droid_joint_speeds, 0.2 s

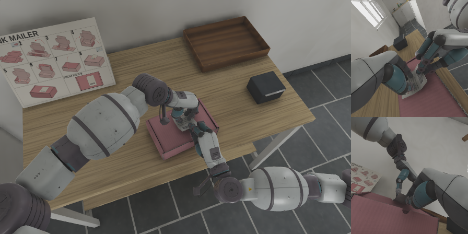R joints 58 42 -71 125 -60 -73 100, 666 -62 908, 90 11 -43, 44 -13 89, 0, tips 22 49 153, 25 66 155, 9 55 85. L joints 107 32 -86 94 95 -55 -26, 723 -51 900, -1 0 -100, -13 99 0, 16, tips 22 -40 153, 30 -76 154, 6 -76 155. Torso joints 422. Base. Camera 329 132 1658, 47 -17 -87, -33 -94 1

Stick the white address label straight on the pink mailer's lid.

[0.02, 0.00, 0.01, 0.01, 0.07, 0.01, -0.04, 1.00, 0.000, 0.000, 0.000, 0.000, 0.000, 0.000, 0.000, 0.000, 0.000, -0.07, -0.02, 0.00, -0.06, 0.00, 0.01, -0.10, 0.87, 0.000, 0.000, 0.000, 0.000, 0.000, 0.000, 0.000, 0.000, 0.000, 0.000, 0.000, 0.000, 0.00]
